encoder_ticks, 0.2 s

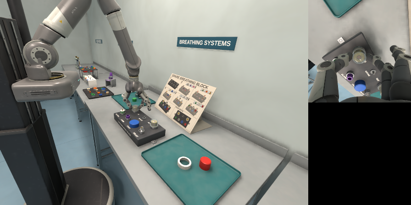R joints -15 33 -4 126 -1 22 16, 485 81 87, 3 0 -100, 97 -26 3, 36, tips 0 -32 176, 30 95 176, 0 28 178, -30 95 177. Torso joints 849. Base. Camera 355 -786 487, 26 88 -39, 96 -27 4
1880,2428,2002,3477,2039,2302,2232,36,0,-32,176,30,95,176,0,28,178,-30,95,177,849,0,0,2048

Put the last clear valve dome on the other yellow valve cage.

1878,2420,2001,3478,2036,2309,2231,40,0,-35,176,30,96,176,0,30,178,-30,95,176,849,0,0,2048
